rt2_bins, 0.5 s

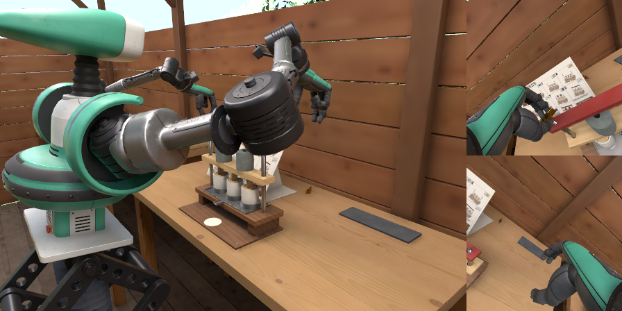R 510 -259 388, 0 0 -100, 100 -1 0, 60, tips 15 9 124, 23 84 125, 6 84 125, -10 40 66, -21 39 59. L 502 199 338, 18 1 -98, -98 -10 -18, 8, tips 16 -35 124, 23 -59 125, 6 -57 124, -10 -43 56, -22 -42 51. Base. Camera -154 -842 553, 57 77 -28, 80 -60 -3

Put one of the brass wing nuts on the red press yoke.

0 128 128 128 128 128 128 96 128 128 128 128 128 128 128 128 128 128 128 128 128 128 128 129 129 119 120 132 128 255 128 128 128 128 128 128 128 128 128 128 128 128 128 128 128 128 128 128
